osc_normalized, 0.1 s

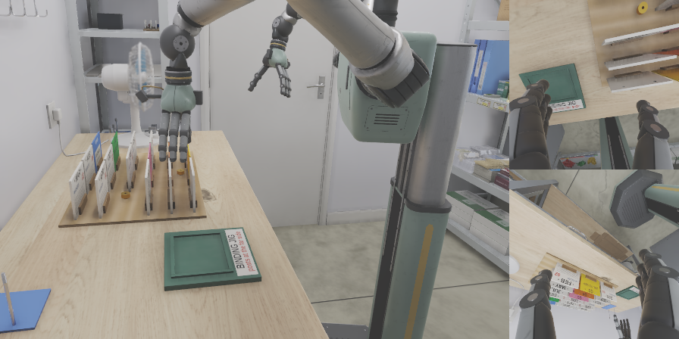R 344 -375 256, 17 30 -94, -86 51 0, 126, tips 0 -75 145, 23 74 147, 0 74 147, -23 74 147. L 538 206 205, 0 1 -100, -1 -100 -1, 126, tips 0 76 145, 23 -74 147, 0 -74 147, -23 -74 147. Base. Camera 324 1110 485, 4 -94 -34, -100 -5 3

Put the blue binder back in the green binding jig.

[0.002, 0.000, -0.001, 0.000, 0.000, 0.000, -1.00, 0.000, 0.000, 0.000, 0.000, 0.000, 0.000, 0.000, 0.000, 0.000, 0.000, 0.000, 0.000, 0.002, 0.000, -0.001, 0.000, 0.000, 0.000, -1.00, 0.000, 0.000, 0.000, 0.000, 0.000, 0.000, 0.000, 0.000, 0.000, 0.000, 0.000, 0.000, -0.064, 0.187, -0.080]
